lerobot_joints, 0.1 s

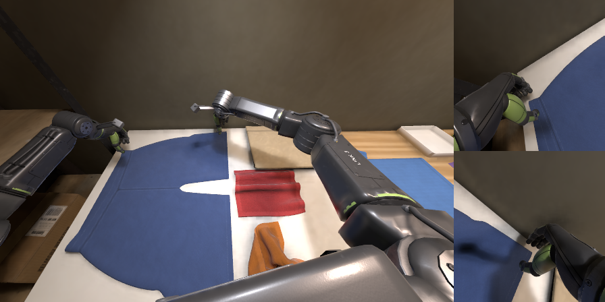R joints 78 20 -80 69 -133 69 -123, 659 -101 860, 0 0 -100, 100 -8 0, 43, tips 15 19 124, 21 75 125, 4 77 125, -12 79 122, -28 80 110. L joints 63 46 -56 76 55 -64 24, 632 317 857, -1 0 -100, -100 4 1, 42, tips 15 -19 124, 21 -76 125, 4 -77 125, -12 -79 122, -27 -86 110. Torso joints 359. Base. Head -12 48. Camera 101 -16 1326, 65 -14 -75, -22 -98 0
{"right_j1.pos": 77.9, "right_j2.pos": 20.1, "right_j3.pos": -80.2, "right_j4.pos": 68.6, "right_j5.pos": -133.2, "right_j6.pos": 69.3, "right_j7.pos": -122.5, "right_grip.pos": 45, "right_thumb_x.pos": 15.3, "right_thumb_y.pos": 18.6, "right_thumb_z.pos": 124.3, "right_index_x.pos": 20.8, "right_index_y.pos": 75.5, "right_index_z.pos": 124.9, "right_middle_x.pos": 4.3, "right_middle_y.pos": 77.3, "right_middle_z.pos": 125.1, "right_ring_x.pos": -12.2, "right_ring_y.pos": 78.7, "right_ring_z.pos": 121.6, "right_little_x.pos": -27.7, "right_little_y.pos": 80.4, "right_little_z.pos": 109.6, "left_j1.pos": 63.1, "left_j2.pos": 45.6, "left_j3.pos": -56.3, "left_j4.pos": 76.0, "left_j5.pos": 54.9, "left_j6.pos": -64.3, "left_j7.pos": 23.6, "left_grip.pos": 44, "left_thumb_x.pos": 15.4, "left_thumb_y.pos": -19.3, "left_thumb_z.pos": 124.2, "left_index_x.pos": 20.7, "left_index_y.pos": -75.5, "left_index_z.pos": 124.9, "left_middle_x.pos": 4.3, "left_middle_y.pos": -76.9, "left_middle_z.pos": 125.1, "left_ring_x.pos": -12.1, "left_ring_y.pos": -78.7, "left_ring_z.pos": 121.5, "left_little_x.pos": -27.5, "left_little_y.pos": -86.5, "left_little_z.pos": 109.8, "t1.pos": 359.1, "forward.pos": 0.0, "left.pos": 0.0, "turn_left.pos": 0.0, "pan.pos": -12.4, "tilt.pos": 48.1}

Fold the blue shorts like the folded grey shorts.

{"right_j1.pos": 76.9, "right_j2.pos": 19.1, "right_j3.pos": -80.7, "right_j4.pos": 66.8, "right_j5.pos": -134.0, "right_j6.pos": 67.7, "right_j7.pos": -122.0, "right_grip.pos": 45, "right_thumb_x.pos": 15.3, "right_thumb_y.pos": 16.6, "right_thumb_z.pos": 124.3, "right_index_x.pos": 20.8, "right_index_y.pos": 77.5, "right_index_z.pos": 124.9, "right_middle_x.pos": 3.3, "right_middle_y.pos": 77.3, "right_middle_z.pos": 125.1, "right_ring_x.pos": -12.2, "right_ring_y.pos": 78.4, "right_ring_z.pos": 121.6, "right_little_x.pos": -27.7, "right_little_y.pos": 80.2, "right_little_z.pos": 109.6, "left_j1.pos": 62.1, "left_j2.pos": 45.6, "left_j3.pos": -56.3, "left_j4.pos": 75.1, "left_j5.pos": 54.7, "left_j6.pos": -62.8, "left_j7.pos": 22.9, "left_grip.pos": 46, "left_thumb_x.pos": 15.4, "left_thumb_y.pos": -16.2, "left_thumb_z.pos": 124.2, "left_index_x.pos": 20.7, "left_index_y.pos": -77.6, "left_index_z.pos": 124.9, "left_middle_x.pos": 4.3, "left_middle_y.pos": -77.9, "left_middle_z.pos": 125.1, "left_ring_x.pos": -12.1, "left_ring_y.pos": -77.9, "left_ring_z.pos": 121.5, "left_little_x.pos": -28.5, "left_little_y.pos": -82.5, "left_little_z.pos": 109.8, "t1.pos": 359.1, "forward.pos": 0.0, "left.pos": 0.0, "turn_left.pos": 0.0, "pan.pos": -12.4, "tilt.pos": 48.1}
